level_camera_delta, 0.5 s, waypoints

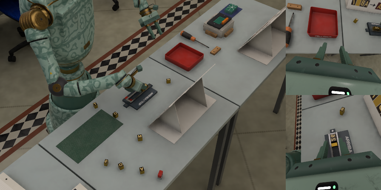R -21 1418 1435, 45 72 53, 76 0 -64, 34. L 66 1363 1787, 45 70 -55, -77 0 -63, 42. Base. Camera 1474, -1 72 69, 100 1 0

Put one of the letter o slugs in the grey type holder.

R441463427497503502503 L500500500 B500500500
